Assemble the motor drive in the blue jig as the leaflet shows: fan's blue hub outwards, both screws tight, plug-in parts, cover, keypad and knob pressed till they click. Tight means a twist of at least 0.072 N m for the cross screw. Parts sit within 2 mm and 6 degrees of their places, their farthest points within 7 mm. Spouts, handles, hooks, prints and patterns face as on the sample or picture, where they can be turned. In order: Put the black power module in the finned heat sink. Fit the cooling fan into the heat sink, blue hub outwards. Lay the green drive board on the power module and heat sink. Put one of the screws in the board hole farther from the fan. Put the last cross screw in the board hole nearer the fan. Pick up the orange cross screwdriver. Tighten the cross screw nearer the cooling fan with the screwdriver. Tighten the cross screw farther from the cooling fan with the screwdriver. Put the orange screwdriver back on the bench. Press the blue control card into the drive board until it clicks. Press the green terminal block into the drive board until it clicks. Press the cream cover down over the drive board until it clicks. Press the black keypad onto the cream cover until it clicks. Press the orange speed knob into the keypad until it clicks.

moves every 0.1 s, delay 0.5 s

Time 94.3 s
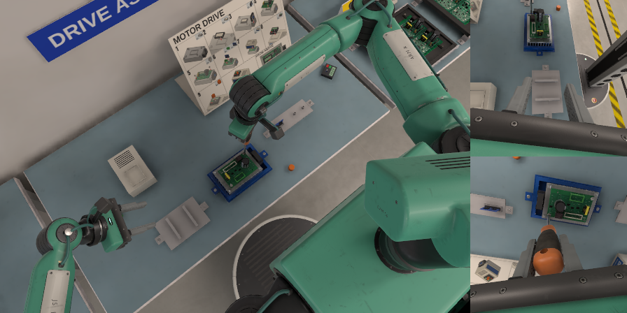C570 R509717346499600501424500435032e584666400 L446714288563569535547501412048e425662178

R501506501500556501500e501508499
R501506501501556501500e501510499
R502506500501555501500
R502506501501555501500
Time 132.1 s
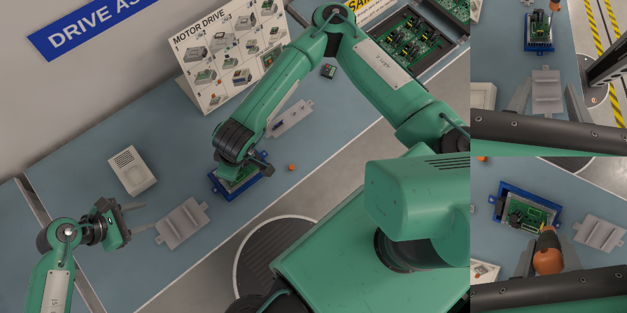C570 R499718318498600500448499415032e560664390 L446714288563569535547501412048e425662178

R500502500499556501500
R500502501499556501500
R500502501500556501500
R500502501500556501500
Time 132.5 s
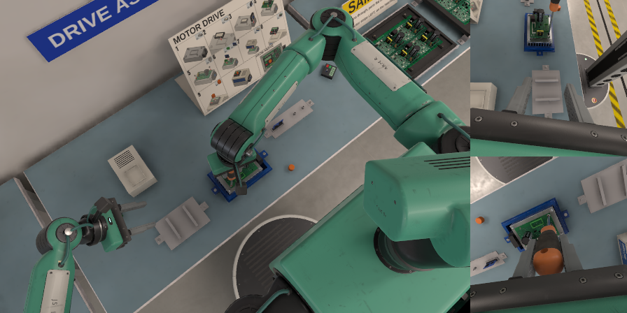C570 R499718318499600500402499480032e560667389 L446714288563569535547501412048e425662178

R501502501500555501500
R501502501499555501500
R501502502499556501500
R501502501500556500500
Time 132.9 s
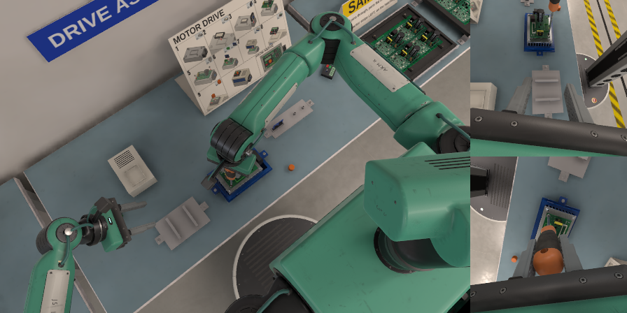C570 R498718319499600500419499559032e560670389 L446714288563569535547501412048e425662178

R501502501500556500500
R502502501500556501500
R502502501500556501500e502507499
R502502501499556501500e501495501
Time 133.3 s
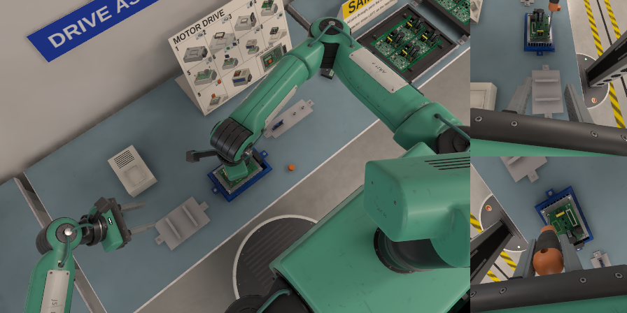C570 R499718319499600500488500599032e561674388 L446714288563569535547501412048e425662178

R502502501499552500500
R502502500500533500500
hold
hold
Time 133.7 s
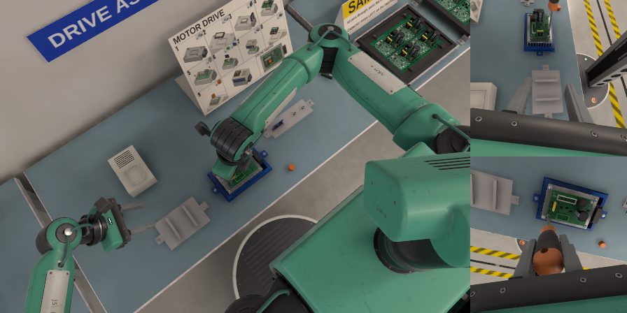C570 R499718319499600500572501569032e561678388 L446714288563569535547501412048e425662178

hold
R501498500500494501500
R501495500500485501500
R501494500501469501500
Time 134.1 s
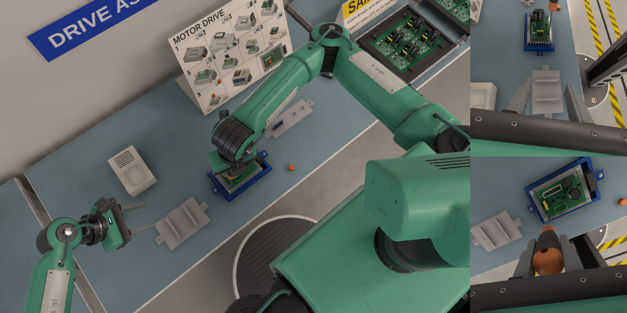C570 R499718319499600500593501537032e561677388 L446714288563569535547501412048e425662178

R501497499501453500500
R501499499501446500500
R500499499501445501500
R501499499501444501500
